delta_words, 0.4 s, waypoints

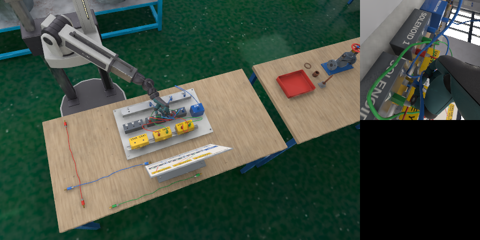R 7 1378 675, -7 44 -90, 100 2 -7, 0, tips 18 35 105, 19 58 104, 7 32 72, -8 29 65, -17 31 58. Base. Camera 2276, 8 90 43, 100 -9 0

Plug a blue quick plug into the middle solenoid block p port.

R right 1 down 8 away 2 tipaway 0 open 1t500504497i501494497m500500500r500500499l501500502 B500500500
